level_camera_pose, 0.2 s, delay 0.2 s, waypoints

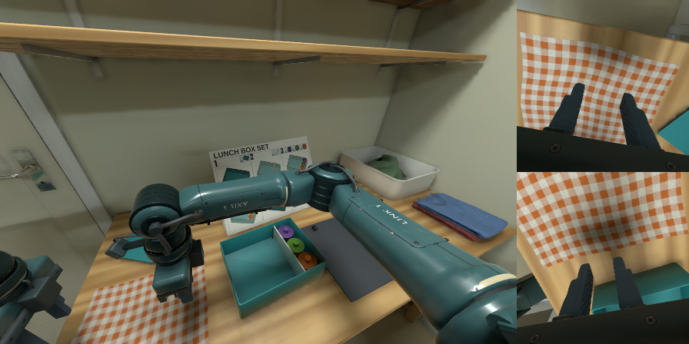R -146 380 189, 0 100 0, -31 0 95, 25. L -356 380 123, 0 100 1, -31 -1 95, 42. Base. Camera 499, 0 49 87, 100 0 0
R464595297500600500469500595025 L411595281500600501469499595042 B500500500

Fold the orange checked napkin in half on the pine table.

R464602297500600501470499595042 L411603281500600501470499595042
